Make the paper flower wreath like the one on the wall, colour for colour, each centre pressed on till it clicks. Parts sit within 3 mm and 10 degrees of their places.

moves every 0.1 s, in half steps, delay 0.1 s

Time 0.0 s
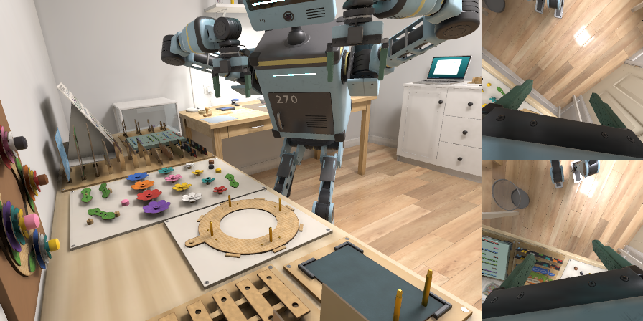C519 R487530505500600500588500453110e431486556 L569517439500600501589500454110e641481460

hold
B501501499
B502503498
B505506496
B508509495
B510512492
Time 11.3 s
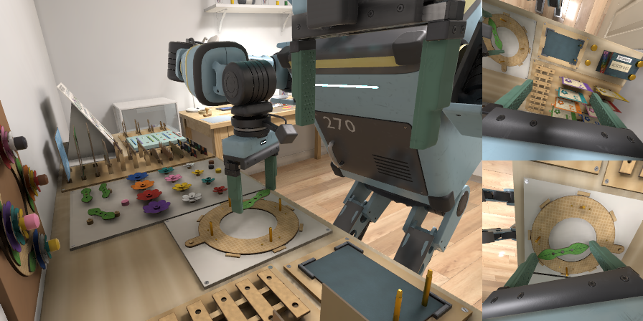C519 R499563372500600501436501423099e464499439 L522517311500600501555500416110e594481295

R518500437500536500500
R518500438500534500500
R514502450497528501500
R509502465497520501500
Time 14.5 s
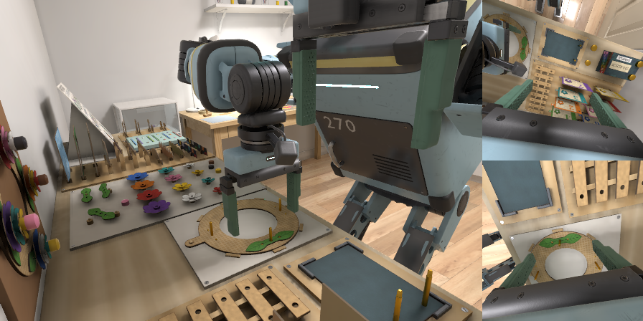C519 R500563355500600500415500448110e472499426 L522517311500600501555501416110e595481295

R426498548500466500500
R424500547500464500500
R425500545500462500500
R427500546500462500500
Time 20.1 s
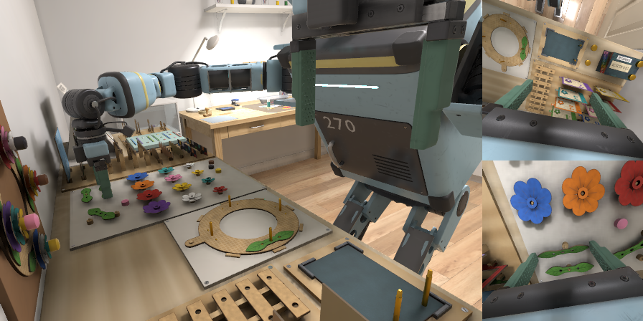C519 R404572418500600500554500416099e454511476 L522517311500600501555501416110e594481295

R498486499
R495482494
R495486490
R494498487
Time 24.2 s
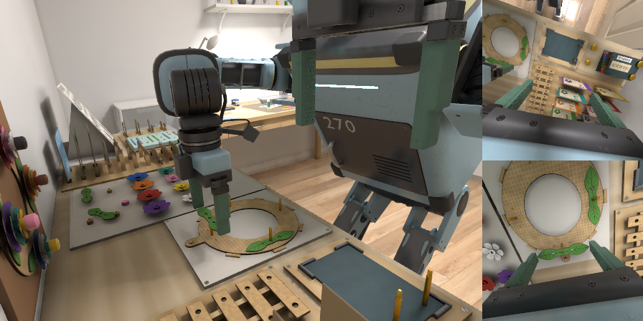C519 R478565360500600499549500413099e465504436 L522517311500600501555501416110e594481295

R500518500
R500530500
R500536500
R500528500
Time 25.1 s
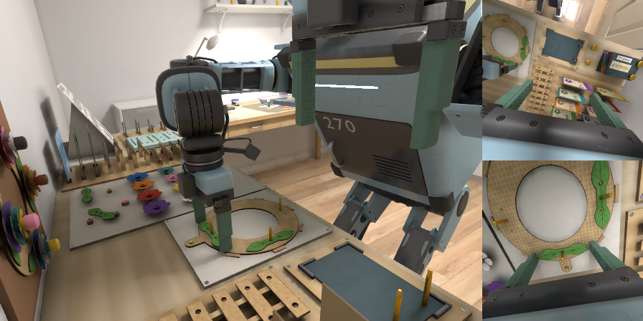C519 R478573361500600500549500413099e464509436 L522517311500600501555501416110e594481295

hold
hold
R500494500
R500470500
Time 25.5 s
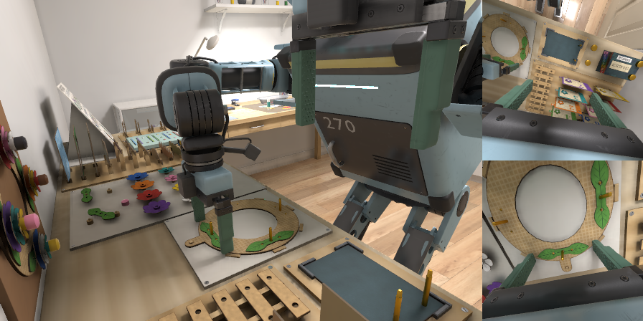C519 R478573361500600500548500412110e464509436 L522517311500600501555501416110e594481295

R497446501
R483452507500498500500
R464474514502494501500
R438490522503490499500
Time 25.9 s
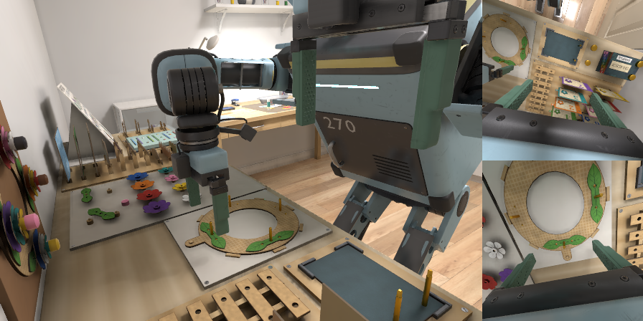C519 R475564362500600500549500413110e464505437 L522517311500600501555501416110e594481295

R419494531500486500500
R409498536500484500500
R406500537500484500500e485500535
R407500535500484500500e488500532
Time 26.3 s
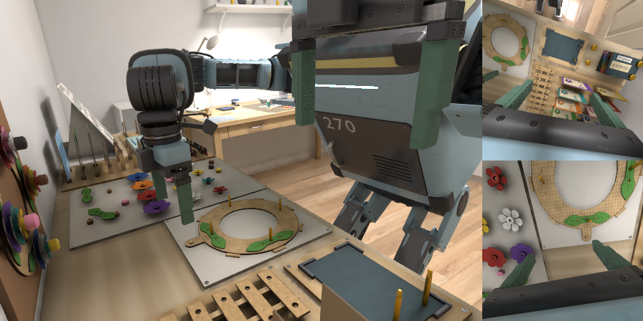C519 R458563369500600500558500419110e461505444 L522517311500600501555501416110e594481295

R405500535500482500500e491500529
R407502535500482500500
R407500535499484502500
R409500534499484502500
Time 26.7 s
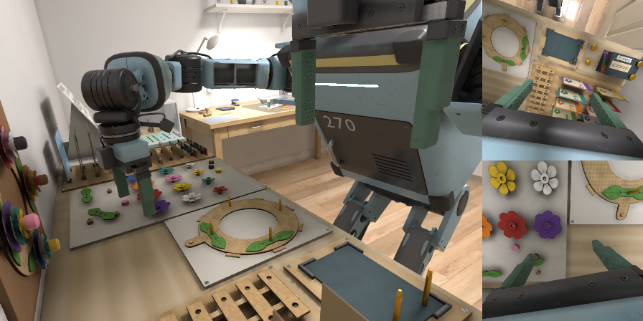C519 R438563377501600500568500427110e459505450 L522517311500600501555500416110e595480295

R412500533500484500500
R423510530500488500500
R438518522499492502500
R457520516
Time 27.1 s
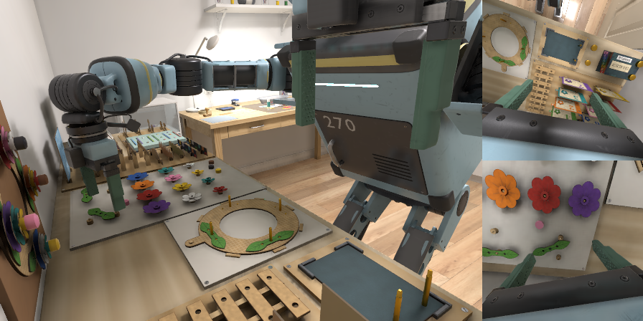C519 R420564384501600500575499434110e458507450 L522517311500600501555500416110e595480295

R476516509
R491508503
hold
R500500500
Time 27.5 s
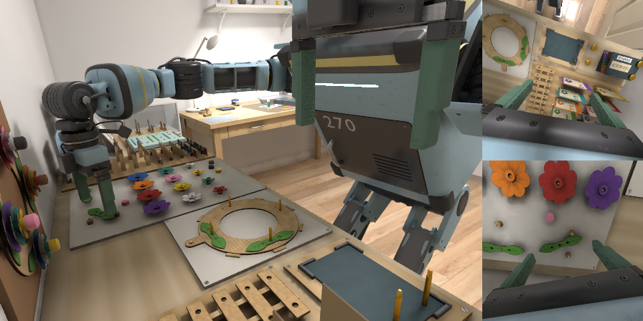C519 R416567385500600500576500435110e458509449 L522517311500600501555501416110e595480295

hold
R499502502501498498500
R498508506497488495500
R498510506495486494500
R498506506
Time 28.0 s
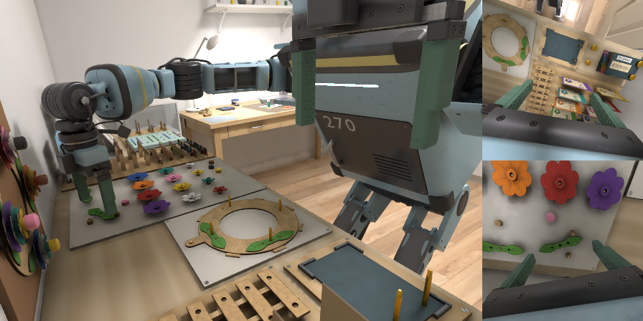C519 R416568386502600499578498438110e458510449 L522517311500600501555501416110e595480295

Re499508504
hold
hold
R500478500500500500460
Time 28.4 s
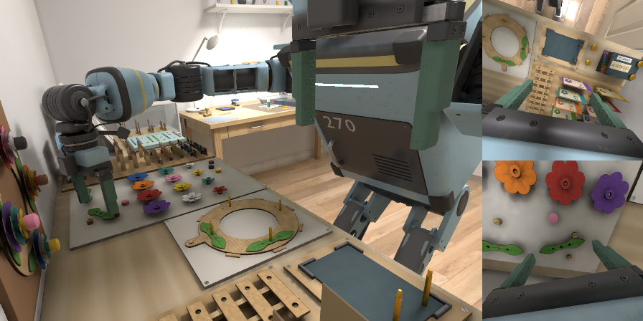C519 R416568386503600498580496440110e458511450 L522517311500600501555501416110e595481295

R500462500
R500476500501502503505
R501506503
R501522504503502503500
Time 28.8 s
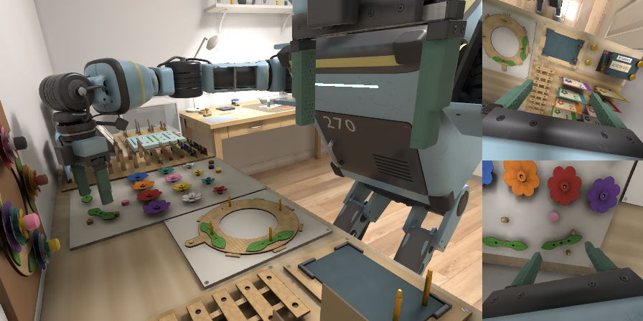C519 R415563387502600498580497440084e458509450 L522517311500600501555501416110e595480295

R499522504503504503500
R499512502
R502504501
hold
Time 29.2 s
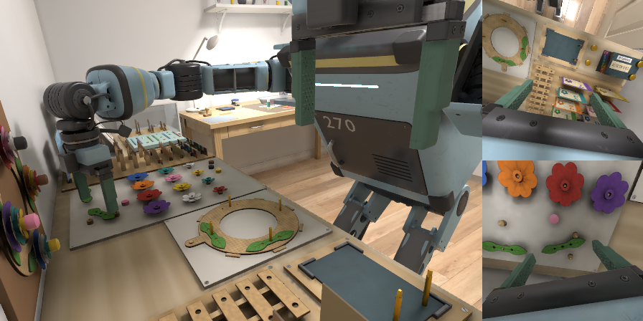C519 R416567387500600500578500438109e458510451 L522517311500600501555501416110e594480295

hold
R497508501495500494500
R497518501493500489500
R499524502
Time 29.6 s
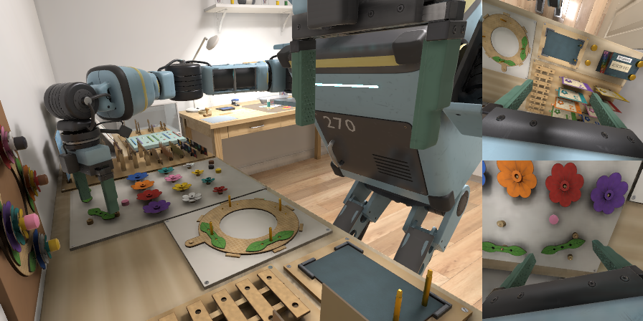C519 R416568387502600499579498438109e458511451 L522517311500600501555501416110e595480295

R503524499
R501516498
R500510500
R500504500
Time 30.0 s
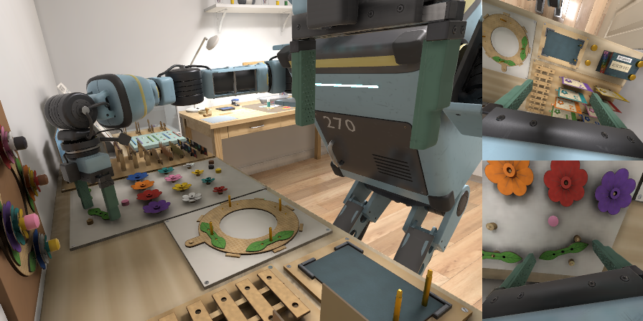C519 R416572387505600497578494438109e458514451 L522517311500600501555501416110e595480295

hold
hold
R500500500500500500497
hold
R500500500500500500497
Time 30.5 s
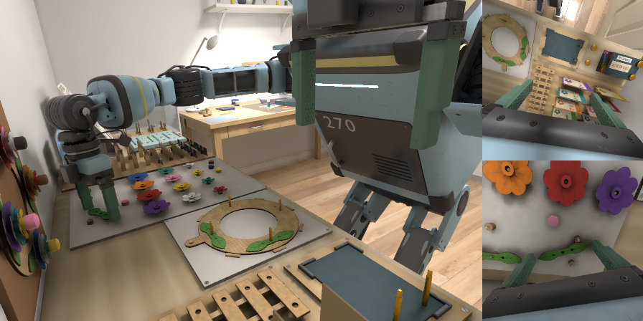C519 R416573387505600497578494438106e458514451 L522517311500600501555501416110e595480295

hold
R500500500500500500497
hold
R500500500500500500497
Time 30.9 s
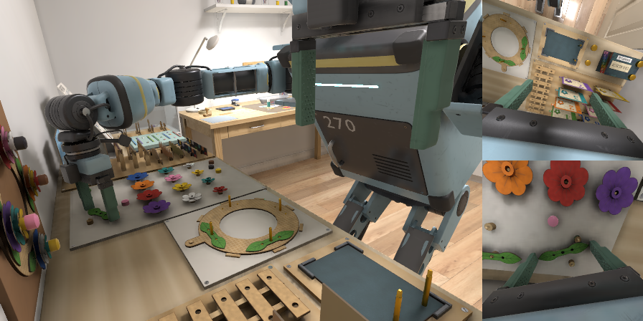C519 R416573387505600497578494438100e458514451 L522517311500600501555501416110e595480295

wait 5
R500492500501500503500
R498484499503500505500
R502478492505500506500
R509482484505500506500
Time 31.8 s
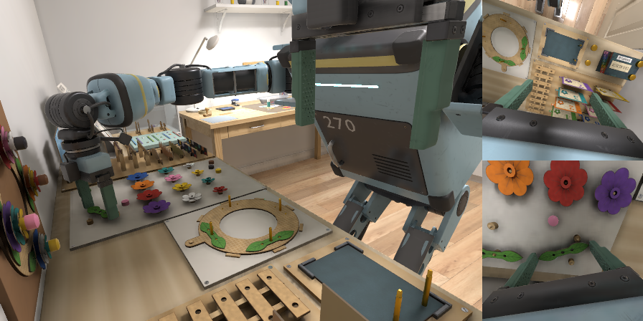C519 R415571387503600498578496438099e458513451 L522517311500600501555501416110e595480295

R513496479503500505500
R513512479
R509522486
R502524494
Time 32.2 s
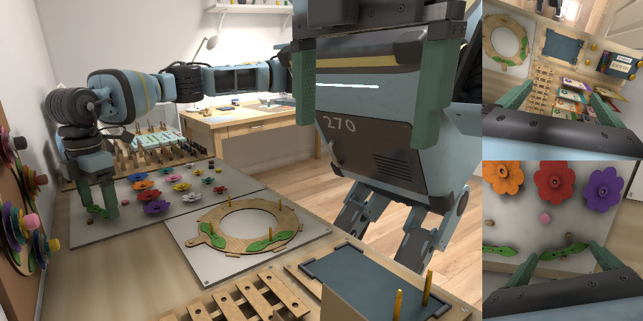C519 R418570383500600500579500438099e459512448 L522517311500600501555501416110e595480295

R498518499
R500508500
hold
R500502500
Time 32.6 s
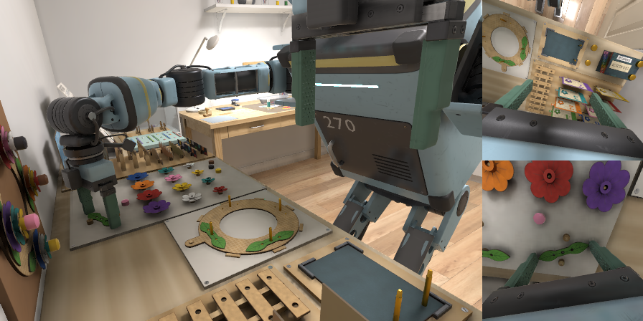C519 R418574383500600500578500438099e459514447 L522517311500600501555500416110e594480295

hold
hold
R500466500
R502434501
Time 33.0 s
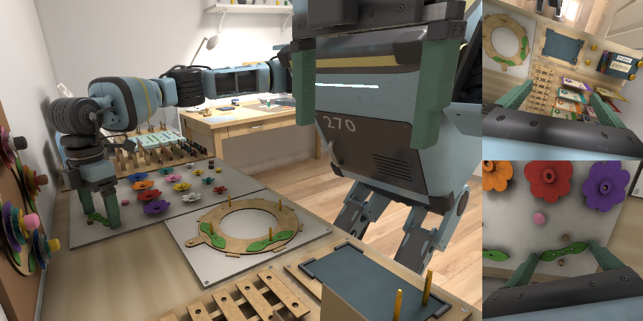C519 R418574383500600500578500438099e459514447 L522517311500600501555501416110e595480295

R517440499500502500500
R540472500500504500500
R566490498501508498500
R587494498501514498500
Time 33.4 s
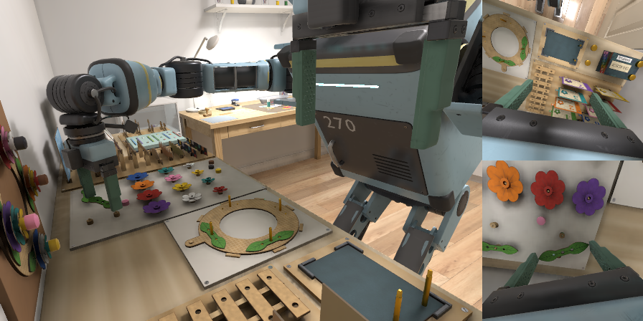C519 R422564383500600500578500437099e458509450 L522517311500600501555501416110e595480295

R601496499500516500500
R604498497500516500500
R604500497501518498500e498488514
R604500497501518498500
